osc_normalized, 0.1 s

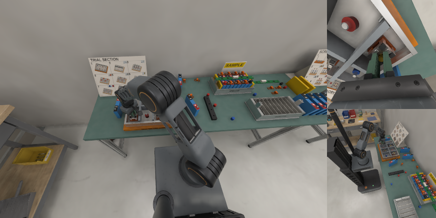R 421 335 93, -1 -1 -100, -83 56 1, 12. Base. Head -5 56. Camera 11 161 718, 56 -5 -83, -9 -100 0

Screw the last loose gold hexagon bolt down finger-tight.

[0.000, 0.000, 0.000, 0.000, 0.000, 0.000, 0.54, 0.000, 0.000, 0.000, 0.000, 0.000]
